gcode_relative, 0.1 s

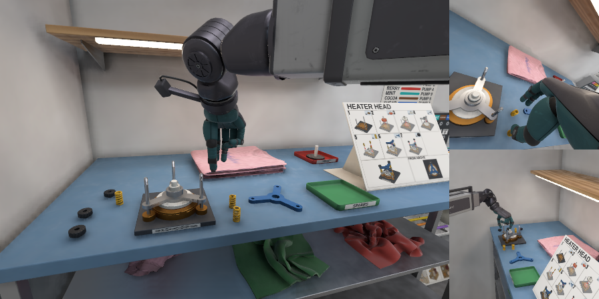R 506 357 146, 0 1 -100, 93 -38 0, 48, tips 15 16 122, 23 79 123, 6 79 123, -8 32 78, -18 32 70. Base. Camera 72 425 291, 95 -18 -26, -18 -98 2

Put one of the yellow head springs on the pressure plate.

G91 G1 X-5.1 Y-12.5 Z-14.7 A0.2 B-0.1 C-7.2 S48.4
